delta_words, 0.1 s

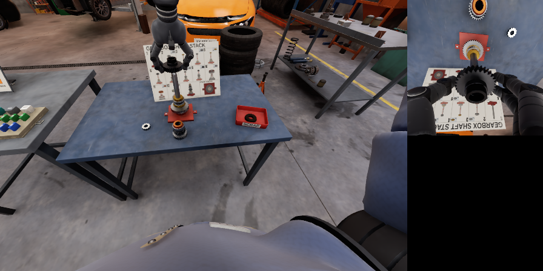R -129 256 591, -12 94 31, -98 -7 -16, 75, tips 0 -49 176, 15 48 178, -15 48 178. Base. Camera 525, 0 77 63, 100 0 0

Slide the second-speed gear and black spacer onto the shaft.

R down 12 near 1 tipaway 0 close 15t500528495i500478497m500479497 B500500500
